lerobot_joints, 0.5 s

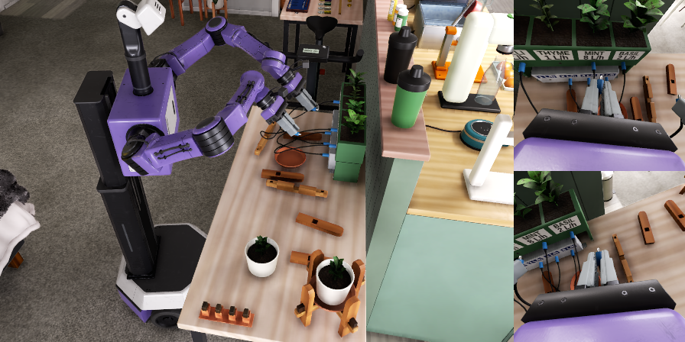R joints 123 26 74 106 36 112 66, 563 -99 212, 66 -32 -69, -43 -90 1, 11. L joints 117 34 75 96 66 60 28, 643 46 213, 65 -31 -69, -44 -90 0, 11. Torso joints 692. Base. Camera 393 -1244 1086, 3 73 -68, 100 -5 -1
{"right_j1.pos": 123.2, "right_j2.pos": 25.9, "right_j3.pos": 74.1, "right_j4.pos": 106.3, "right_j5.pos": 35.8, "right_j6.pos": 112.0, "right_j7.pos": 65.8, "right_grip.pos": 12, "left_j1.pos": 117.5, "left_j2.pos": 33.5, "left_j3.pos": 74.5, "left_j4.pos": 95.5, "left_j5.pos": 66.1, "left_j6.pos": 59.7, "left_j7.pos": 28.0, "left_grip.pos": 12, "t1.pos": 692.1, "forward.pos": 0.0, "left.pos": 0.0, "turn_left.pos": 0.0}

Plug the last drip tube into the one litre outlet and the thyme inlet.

{"right_j1.pos": 122.7, "right_j2.pos": 25.2, "right_j3.pos": 74.0, "right_j4.pos": 105.2, "right_j5.pos": 35.8, "right_j6.pos": 111.7, "right_j7.pos": 65.6, "right_grip.pos": 0, "left_j1.pos": 117.0, "left_j2.pos": 33.7, "left_j3.pos": 74.5, "left_j4.pos": 95.0, "left_j5.pos": 66.5, "left_j6.pos": 59.4, "left_j7.pos": 27.4, "left_grip.pos": 0, "t1.pos": 692.0, "forward.pos": 38.1, "left.pos": 2.1, "turn_left.pos": 6.9}
